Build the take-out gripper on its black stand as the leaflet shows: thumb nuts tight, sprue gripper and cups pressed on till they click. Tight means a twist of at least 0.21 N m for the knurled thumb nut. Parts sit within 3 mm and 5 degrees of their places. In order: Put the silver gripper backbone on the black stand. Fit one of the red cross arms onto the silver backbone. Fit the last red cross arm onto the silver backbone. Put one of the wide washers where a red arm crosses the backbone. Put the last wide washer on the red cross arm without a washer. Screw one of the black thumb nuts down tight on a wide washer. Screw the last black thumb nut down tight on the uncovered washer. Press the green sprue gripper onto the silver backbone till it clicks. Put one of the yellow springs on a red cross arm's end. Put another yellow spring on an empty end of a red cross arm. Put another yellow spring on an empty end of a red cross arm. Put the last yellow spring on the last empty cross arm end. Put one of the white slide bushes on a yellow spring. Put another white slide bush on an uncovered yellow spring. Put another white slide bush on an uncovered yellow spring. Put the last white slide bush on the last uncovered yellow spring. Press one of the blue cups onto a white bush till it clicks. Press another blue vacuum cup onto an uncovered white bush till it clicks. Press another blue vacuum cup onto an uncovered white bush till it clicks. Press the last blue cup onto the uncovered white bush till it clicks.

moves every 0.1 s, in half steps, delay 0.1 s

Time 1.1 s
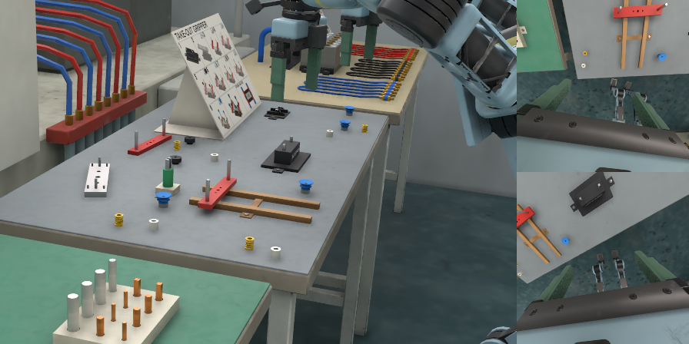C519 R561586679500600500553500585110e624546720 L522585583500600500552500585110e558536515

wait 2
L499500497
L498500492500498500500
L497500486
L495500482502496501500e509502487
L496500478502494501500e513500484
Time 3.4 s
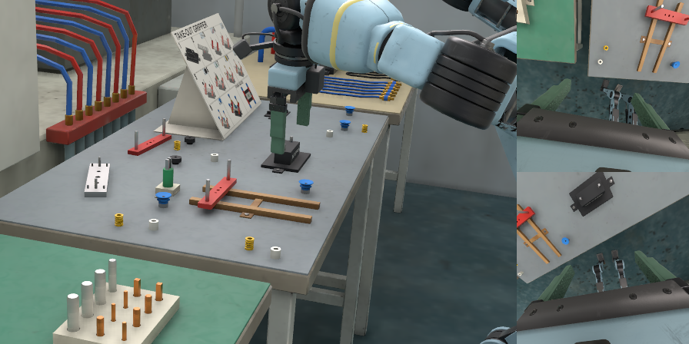C519 R561586678500600500553500585110e624546720 L521598555503599516536484592110e571561491

L507536512506508494500e488550497
L507536519506510494500e486546500
L505534525508510496500e483544503
L506530531507512497500e477542509
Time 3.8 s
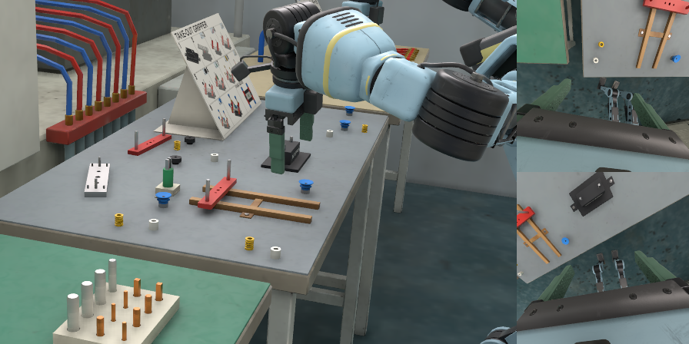C519 R561586679500600500553500585110e624546720 L522605557508597521541478589110e569568491

L507528536504516498500e473540516
L507524540503518499500e471534519
Re501498498 L507522543503518499500e471528522
L507516543502518501500e467524524
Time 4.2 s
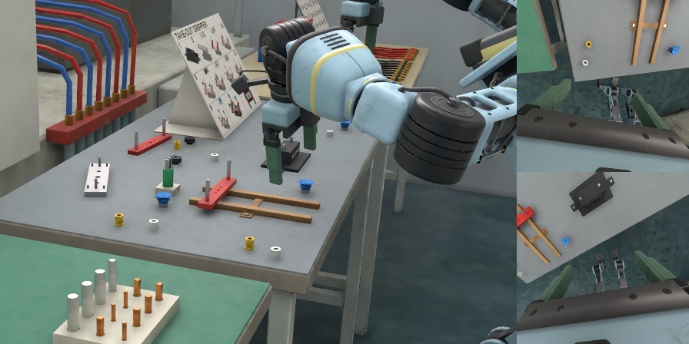C519 R561586679500600500553500585110e624546720 L523612566513596523551473582110e562578495

Re500502500 L506512545499518502500e468516527
L507510543498520503500e467510528
L506506542497520505500e468506529
L507506540497518505500e469502532
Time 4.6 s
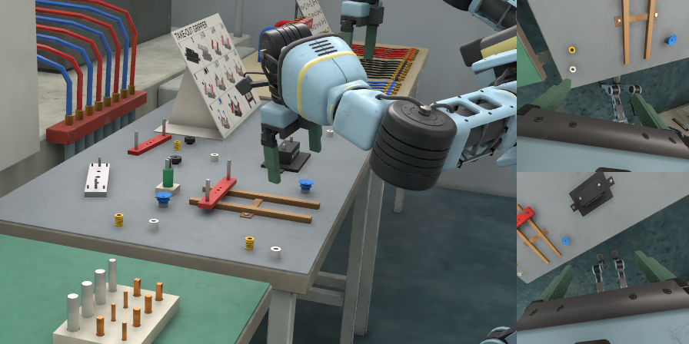C519 R561586679500600500553500585110e624546720 L524614574514597521561475575110e556581500

L506502538496518507500e472492527
L506500535494518506500e473490530
L506496531493518507500e475488527
L504496527493516507500e478484526
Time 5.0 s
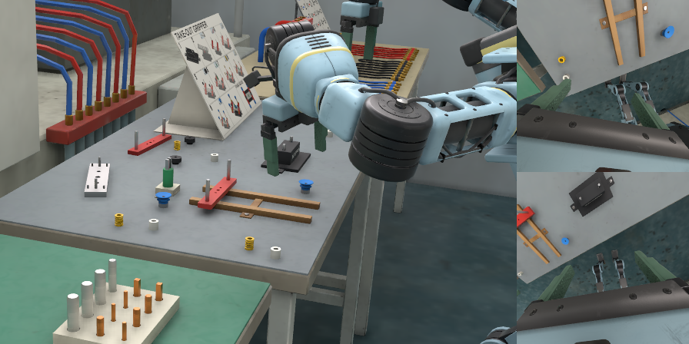C519 R561587679500600500553500585110e624546720 L526615583513598516572480566110e550580506

L502496523493514507500e479484527
L500494522493514507500e482482524
L502496518493512507500e485480519
L502494516493510507500e487484520
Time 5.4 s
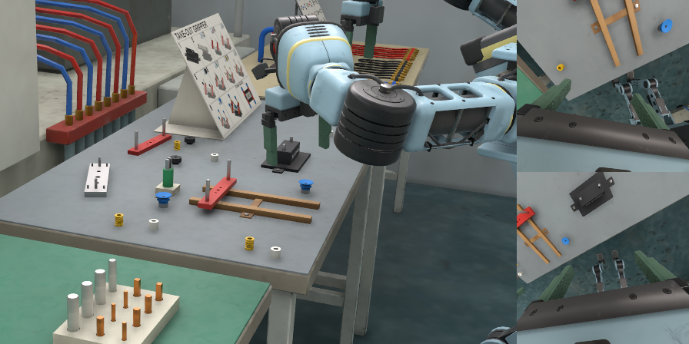C519 R561586678500600500553500585110e624546720 L526614588509599509580488559110e545576512

L501492513494510508500e489482517
L499494509494508508500e491482513
Re500500500 L498496506494506506500e494484513
L499498504495506504500
